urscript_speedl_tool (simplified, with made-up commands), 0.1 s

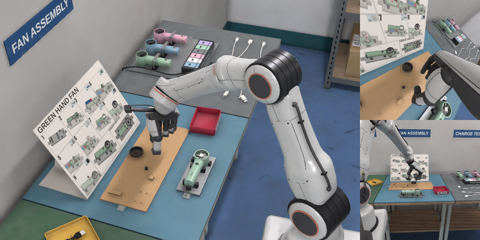R -113 1153 1235, -7 97 -22, -13 21 97, 31, tips 23 30 158, 23 102 159, 9 62 105, -14 57 94, -30 56 84. Base. Camera 2018, -2 64 77, 100 2 0

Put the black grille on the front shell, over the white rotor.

speedl(in_tool([0.076, 0.073, 0.011, -0.34, -0.32, -1.15]), a=5)
rq_move(197)
set_thumb([0.000, 0.000, 0.000])
set_index([0.000, 0.000, 0.000])
set_middle([0.000, 0.000, 0.000])
set_ring([0.000, 0.000, 0.000])
set_little([0.000, 0.000, 0.000])
set_base([0.000, 0.000, 0.00])
